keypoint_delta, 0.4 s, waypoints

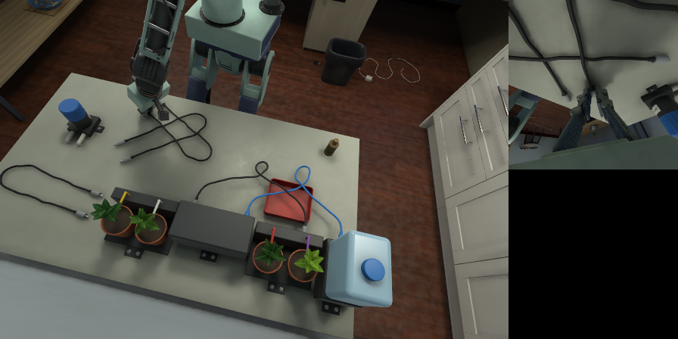R -298 679 550, -35 89 29, -64 0 -77, 12. Base. Camera 703, 7 89 45, 100 -8 0

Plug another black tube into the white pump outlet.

R541424484462500457492500467 B500500500
